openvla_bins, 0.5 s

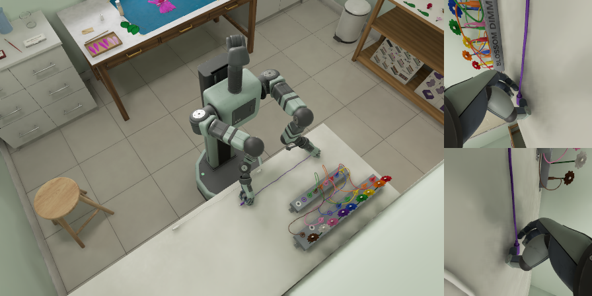R 115 288 1645, -42 77 48, 69 61 -39, 12, tips 14 22 91, 14 57 92, 5 37 63, -8 34 55. L 537 22 1788, 55 3 84, -59 -69 41, 12, tips 14 -22 90, 14 -57 91, 5 -36 62, -9 -33 55. Base. Camera 1570, -3 -50 -86

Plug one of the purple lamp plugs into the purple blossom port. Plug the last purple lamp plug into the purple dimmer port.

128 128 128 128 128 128 14 129 131 128 129 124 128 128 128 128 128 128 128 128 128 128 128 128 128 18 128 125 127 128 132 128 128 128 128 128 128 128 128 128 128
